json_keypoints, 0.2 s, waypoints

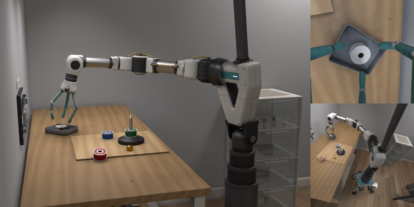R 674 -628 81, 22 -15 -96, 53 -81 24, 81, tips 0 -47 200, 41 23 199, -40 23 199. Base. Camera 1322 1380 538, -51 -84 -18, -86 52 -1
{"arm": {"points": [647.3, -610.4, 197.1, 647.3, -587.0, 69.1, 700.2, -669.0, 93.7], "thumb": [0.0, -47.0, 199.5], "index": [40.5, 23.3, 199.3], "middle": [-40.1, 23.3, 199.2]}, "base": [0.0, 0.0, 0.000]}

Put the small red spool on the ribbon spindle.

{"arm": {"points": [638.1, -550.2, 211.1, 646.4, -531.5, 81.6, 706.7, -610.3, 117.0], "thumb": [0.0, -49.0, 199.5], "index": [42.6, 24.2, 199.3], "middle": [-42.1, 24.7, 199.1]}}
